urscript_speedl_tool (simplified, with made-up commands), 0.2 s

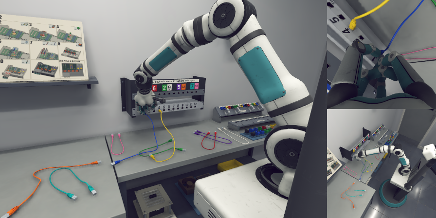R -93 266 902, -3 83 55, -97 11 -22, 17, tips 0 -16 137, -14 4 115, 10 13 147, -10 13 148, 20 7 90. Base. Camera 1308, 0 27 96, 100 -2 0

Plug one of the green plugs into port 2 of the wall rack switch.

speedl(in_tool([0.082, -0.085, -0.081, -0.13, 0.20, -0.09]), a=5)
rq_move(229)
set_thumb([0.000, 0.000, 0.000])
set_index([0.000, 0.000, 0.000])
set_middle([0.000, 0.000, 0.000])
set_ring([0.000, 0.000, 0.000])
set_little([0.000, 0.000, 0.000])
set_base([0.000, 0.000, 0.00])
